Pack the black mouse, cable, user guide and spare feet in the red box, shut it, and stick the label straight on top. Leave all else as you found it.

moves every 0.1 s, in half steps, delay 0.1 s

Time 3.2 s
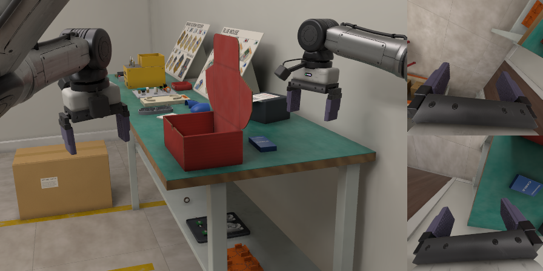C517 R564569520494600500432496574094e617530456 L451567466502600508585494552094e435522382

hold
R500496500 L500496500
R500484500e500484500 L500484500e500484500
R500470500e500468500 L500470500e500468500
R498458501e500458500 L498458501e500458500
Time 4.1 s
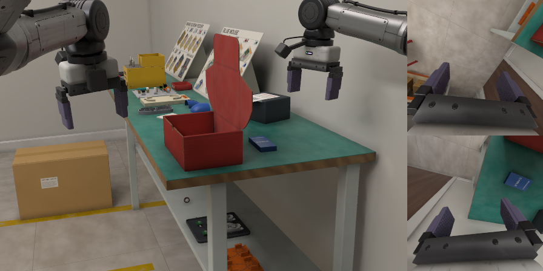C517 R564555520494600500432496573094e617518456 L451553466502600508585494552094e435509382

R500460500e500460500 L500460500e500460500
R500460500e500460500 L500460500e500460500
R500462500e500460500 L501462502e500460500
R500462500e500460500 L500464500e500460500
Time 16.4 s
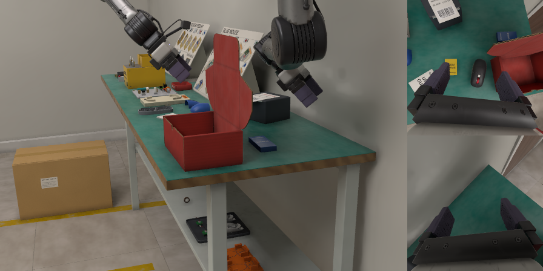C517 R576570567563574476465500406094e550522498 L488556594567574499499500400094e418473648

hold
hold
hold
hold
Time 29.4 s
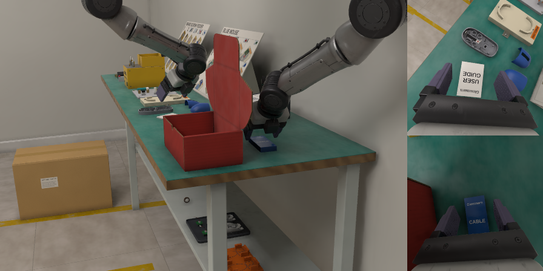C517 R538592562485576563597500523069e586508482 L472579640453571553575500566085e432500588

R501510502
hold
hold
R500500500500500500466
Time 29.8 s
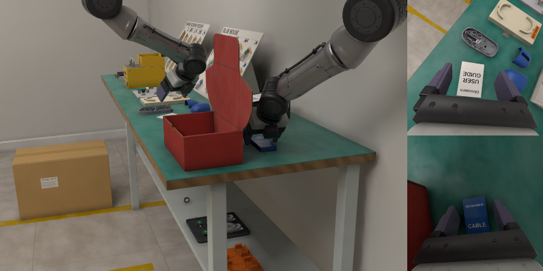C517 R538595562485576563597500523069e585509483 L472579639453571553575500566085e432500588

hold
hold
hold
hold
hold
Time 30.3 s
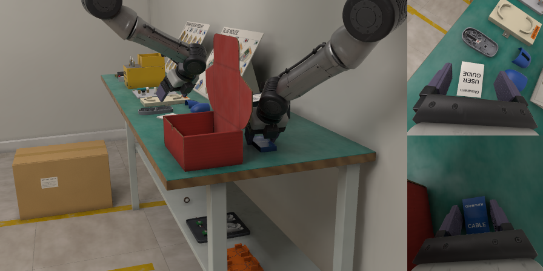C517 R538595562485576563597500523048e585509483 L472579640453571553575500566085e432500588

hold
hold
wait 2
R502478493500500500490
R504456482
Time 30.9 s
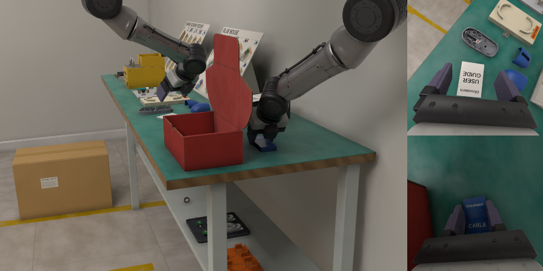C517 R538595562485576563597500523043e585509483 L472579640453571553575500566085e432500588

R514446456499508498500 L502502499
R520446431500516500500
R524454415501522502500
R528464407500526500500
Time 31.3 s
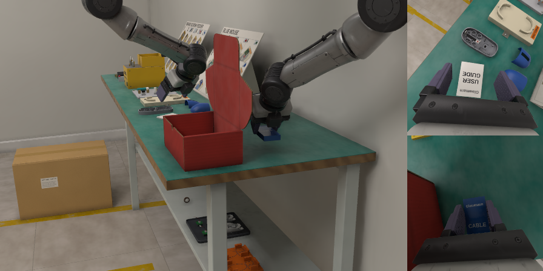C517 R541583551490577563599500516043e589501466 L472579640453571553575500566085e432500588

R527468402500528500500
R523470400500530500500
R518472400500530500500
R509476399502532499500
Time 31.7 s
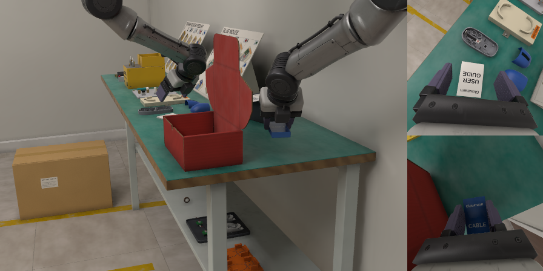C517 R547576530503577564600500494043e581490443 L472579639453571553575500566085e432500588

R497480398502532499500
R484482398500532500500
R470486404500534500500
R455492411500534500500
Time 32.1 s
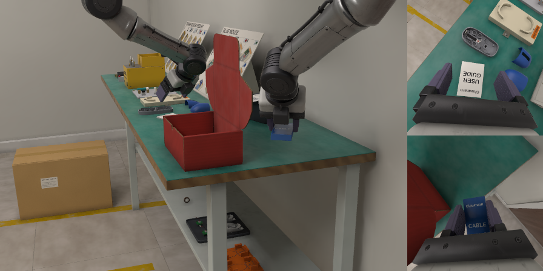C517 R546571507519577561595500470043e571481429 L472579639453571553575500566085e432500588

R437494430500536500500e455500482
R423494454499536498500e449522497
R411496484499534498500
R401496509500534500500
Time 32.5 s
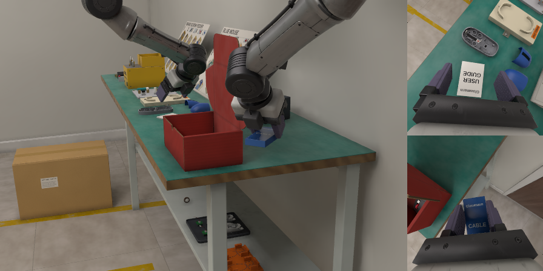C517 R531570494535577554584500446043e560484427 L472579639453571553575500566085e432501588

R405496531500532500500
R416498551500530500500
R429498568500530500500
R443498583500530500500
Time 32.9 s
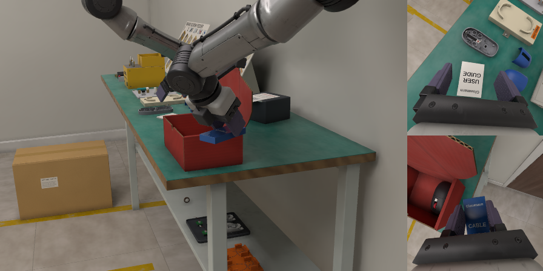C517 R512569502547576544569500427043e540496434 L472579639453571553575500566085e432501588

R462500591498528501500e429554566
R475500598498526501500e439550571
R488500601500524500500e444546574
R493500602501524502500
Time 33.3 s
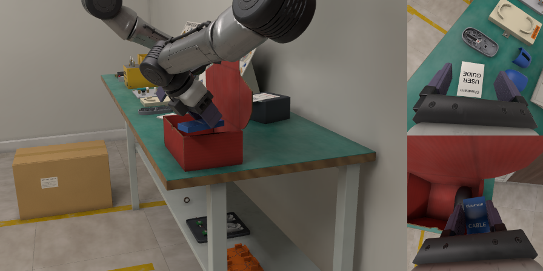C517 R504569522555577533552500415043e526507449 L472579639453571553575500566085e432501588

R499500602500522500500
R502500600500522500500
R502500587500520500500
R500500571500514500500
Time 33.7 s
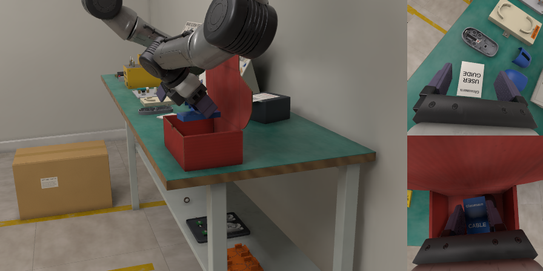C517 R503569544560577523536500407043e515514467 L472579640453571553575500566085e432501588

R500500548500510500500
R501500530501506502500
R501500514
R501500504500502500500
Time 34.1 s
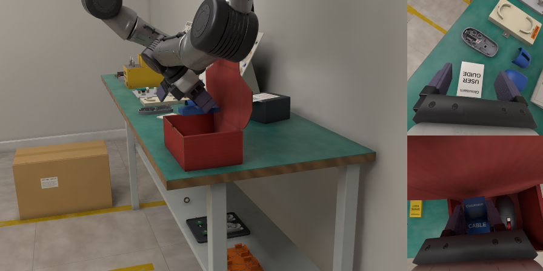C517 R503569554561577519530500405043e512516474 L472579640453571553575500566085e432501588

hold
hold
R504518499
R508538501
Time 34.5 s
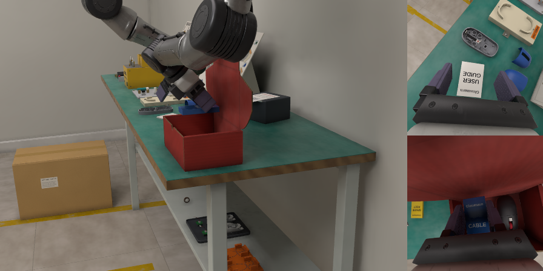C517 R503570554561577519529500404043e512516475 L472579639453571553575500566085e432501588

R508554504
R501560502
R498562501
R500560500
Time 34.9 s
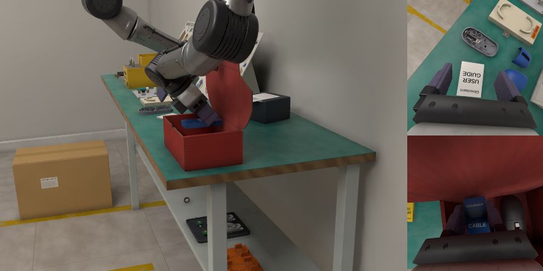C517 R505580555562577519529500404043e512517478 L472579640453571553575500566085e432501588

R502550499
R500538500
R497528500
R500518500
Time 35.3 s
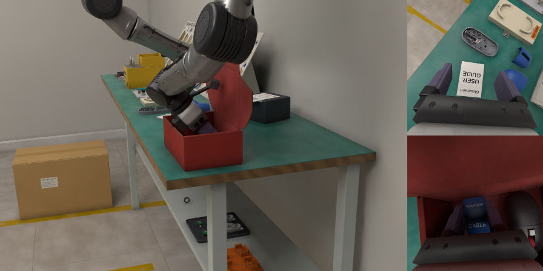C517 R505592555561577519529500404043e512518484 L472579639453571553575500566085e432501588

R500510500
R500506500500500500510
Re508502504
hold
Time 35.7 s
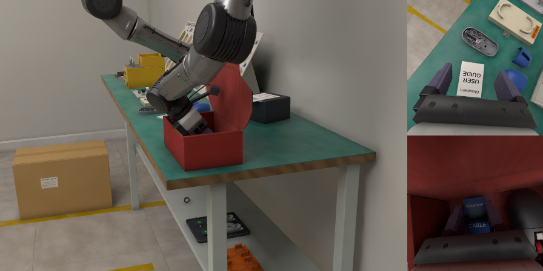C517 R505594555561577519529500404043e513518485 L472579639453571553575500566085e432501588

hold
hold
hold
hold
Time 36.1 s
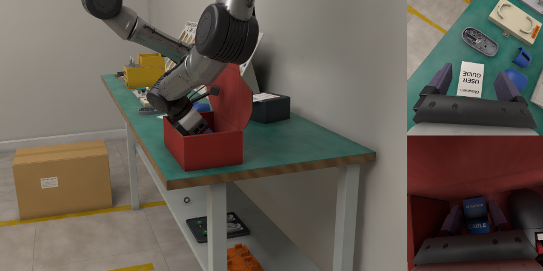C517 R505594555561577519529500404053e513518485 L472579639453571553575500566085e432501588

R500476500 L497516505498498497500
R499448498 L492536509494498492500
R499422498 L489544511491500492500
R499408496500498500500 L487546510492500493500
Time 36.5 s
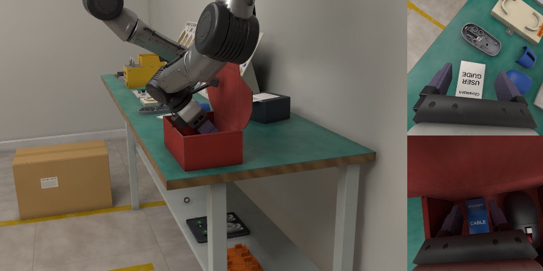C517 R505584554561577519529500404053e513517480 L471586641456575550575500566085e433501590

R502414473502488499500 L492544509495500497500
R505430445503476498500 L497540505
R509452424503468495500 L500530500
R510470416503464495500 L500520500499500498475
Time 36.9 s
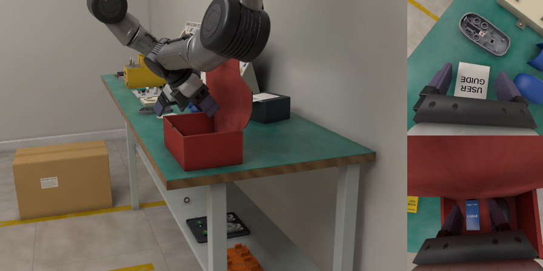C517 R505568544558576529544501410053e520513463 L470594643457576548575500567085e435504593

R510478416505462496500e574468413 L498510501
R510478416505462496483 L498504501
R514478418505462496500
R514480420505462496500
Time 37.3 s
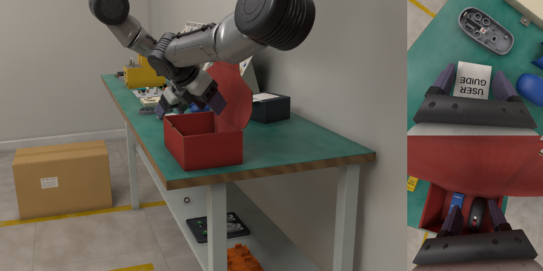C517 R508563526549573547567503426053e536505445 L469596643457577548575500567070e436504593

R518482422505462496500
R520484426504462499500
R524486430504462499500
R527488438503462498500
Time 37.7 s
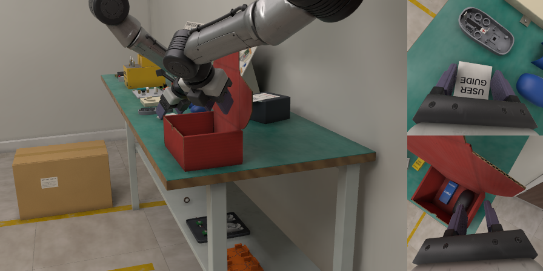C517 R511560512536571560584504446036e547496434 L469596643457577548575500567069e436504593

R532488450503464498500e568444467
R533488461506464498500e564446475
R536488472506462498500
R536488482503462498500
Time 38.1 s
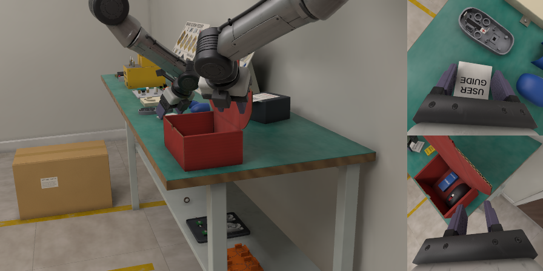C517 R519557500516568571597503475036e565480425 L469596643457577548575500567069e436504593

R537488489503462498500
R534490491504462499500
R530490489504464499500
R527488489503464498500
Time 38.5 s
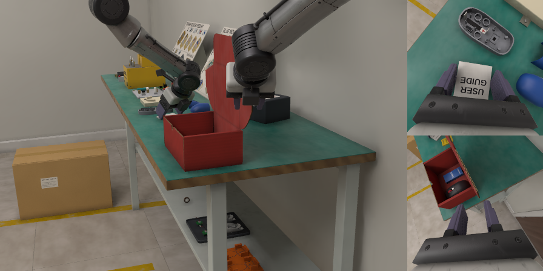C517 R527555498496566575600502503036e573469423 L469596643457577548575500567069e436504593

R524488489505464496500
R520490490504468499500
R514494492503476500500
R509496495502486499500
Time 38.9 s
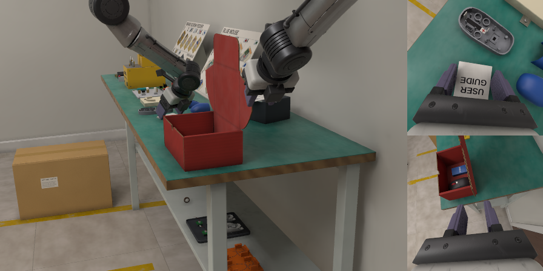C517 R531553496481565574597501525036e577463421 L469596643457577548575500567069e436504593

R503498498502494499500
hold
hold
R501502502500500500500
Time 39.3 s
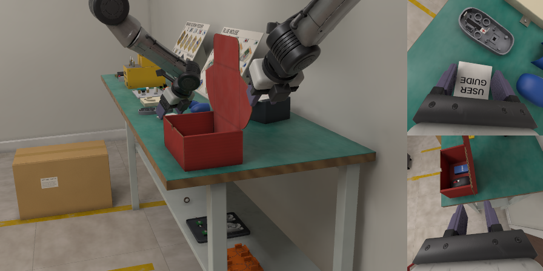C517 R531552495478564573596500529036e579461421 L469596643457577548575500567069e436504593

L500496500
L503476498
L505456491500504500500
L507448477500516500500
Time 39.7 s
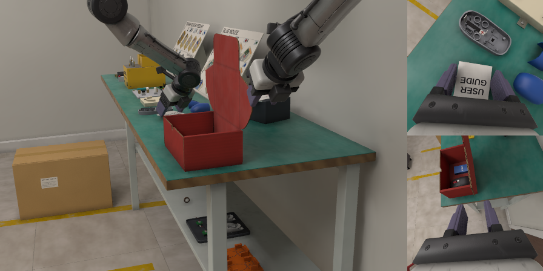C517 R532552496478564573596500529036e579462421 L470591642458577548575500566069e433502592

L510450464501528502500
L512462457500534500500
L514472456500536500500
L512478457500538500500
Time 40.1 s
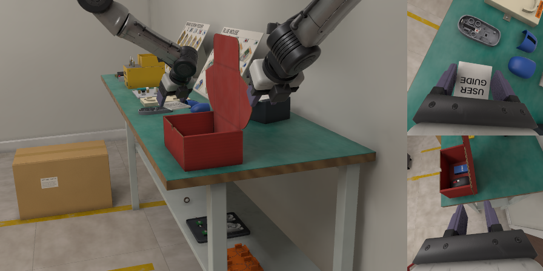C517 R532552496478564573596500529036e579462421 L473582633470577557589500546069e425495590

L513480455500538500500
L511482453498536501500
L512482450497536500500
L510482449499538498500
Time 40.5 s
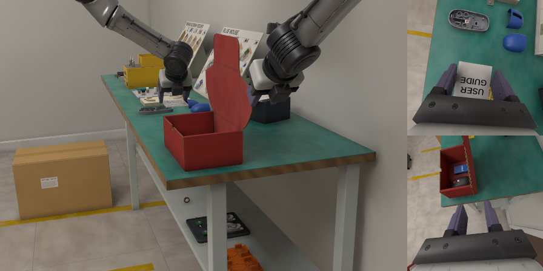C517 R532552496478564573596500529036e579462421 L475577623487577562598501520069e419489590

L511484446500538500500
L511484443500536500500
L511484440499536498500
L509486437497538500500
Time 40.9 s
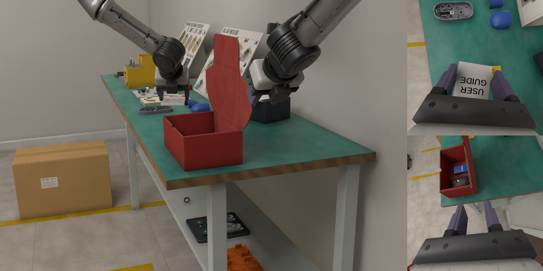C517 R532552495478564573596500529036e579462421 L478574610505578563600501491069e415483591

L508488435498538501500
L510488431500536500500
L511488430500536500500e495498519
L514490430497538500500e502512544
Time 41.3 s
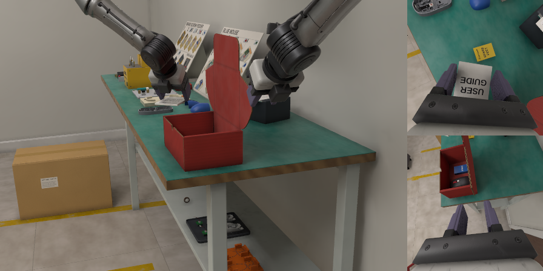C517 R532552495478564573596500529036e579462421 L480571595522578559593501464069e413481593

L516492436499538498500e508522552
R500500500 L519494437500536500500e512520531
L523496436500536500500e510516510
L526496436500536500500
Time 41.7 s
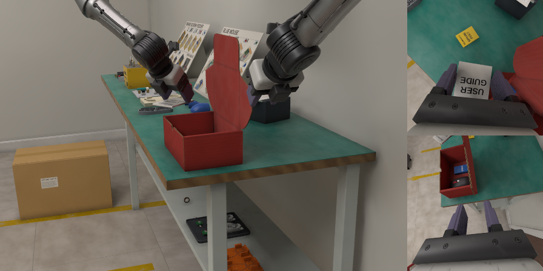C517 R531552496478564573596500529036e579462421 L483569583536578551581501442069e415484599

L531496440499536498500
L535498442499538498500
L541502445499538498500
L542504447500536500500
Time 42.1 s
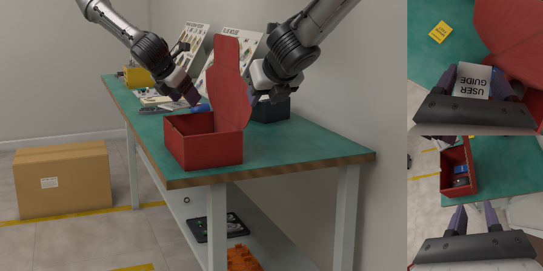C517 R531552495478564573596500529036e579462421 L492569568551578537559500419069e418489598

L543504448502536499500
L543502451500536497500
L539502456499532498500
L528502468499522498500
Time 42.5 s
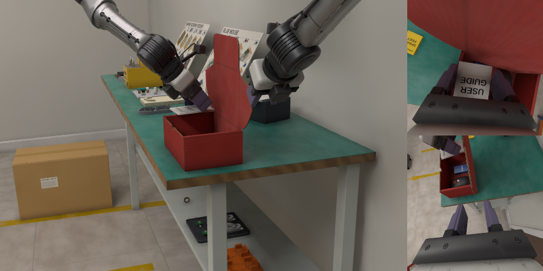C517 R531552495478564573596500529036e579462421 L501570557560577523536500407069e423495598

L517502479500514500500
L507500489500508500500
L503500498
hold
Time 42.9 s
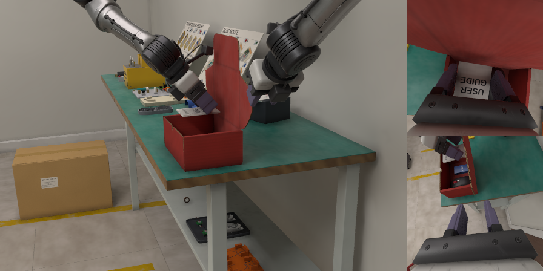C517 R531552495478564573596500529036e579462421 L504570554561577519529500404069e425496598

hold
hold
L504522502
L508544504
L510560503
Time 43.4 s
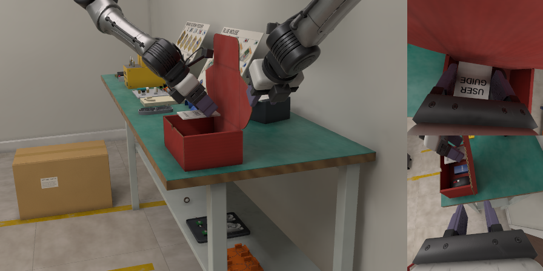C517 R531552495478564573596500529036e579462421 L504575555562576519530500405069e427498597

L503566500
L500562500
L500550500
L499534498
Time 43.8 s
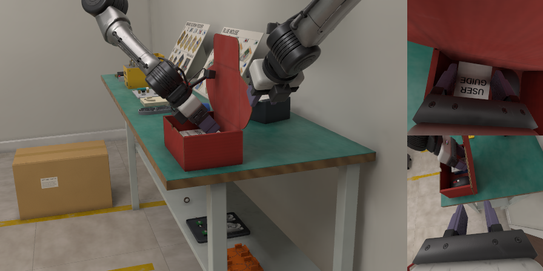C517 R532552495478564573596500529036e579462421 L505588555562576519530500404069e434504596

L499522498
L497512500
L500506500500500500510
L500504500500500500508
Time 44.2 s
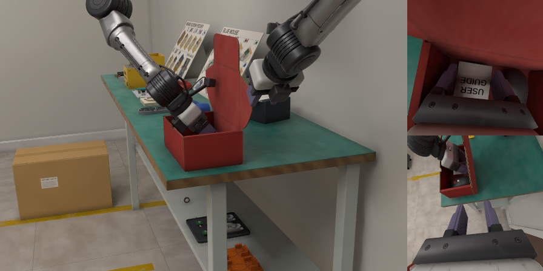C517 R531552495478564573596500529036e579462421 L505591555562577519530500404069e436505596

hold
hold
hold
hold
hold
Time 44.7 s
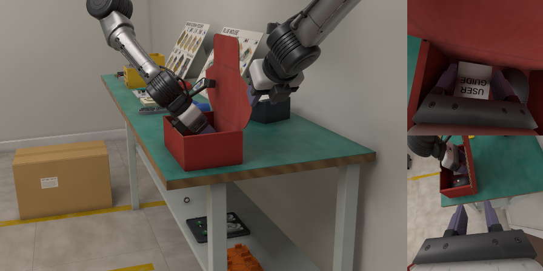C517 R531552495478564573596500529036e579462421 L505591555561577519530500404075e436505596

hold
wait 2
L500478500
L498452501
L495428504
